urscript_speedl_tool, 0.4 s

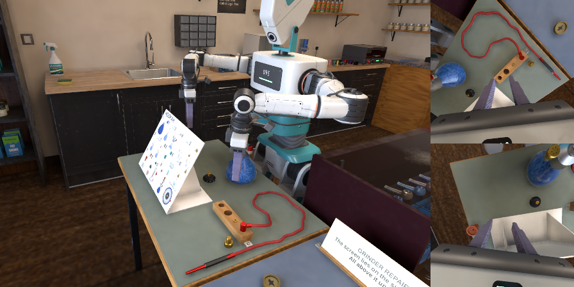R -105 470 1249, 0 100 0, 16 0 -99, 56. L 89 485 829, -1 99 12, -18 12 -98, 40. Base. Camera 687, 1 42 91, 100 -3 0

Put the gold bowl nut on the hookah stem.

speedl(in_tool([0.000, 0.000, 0.000, 0.00, 0.00, 0.00]), a=5) # right
rq_move(143) # right
speedl(in_tool([-0.002, 0.217, 0.122, -0.18, 0.01, -1.06]), a=5) # left
rq_move(175) # left
set_base([0.000, 0.000, 0.000])
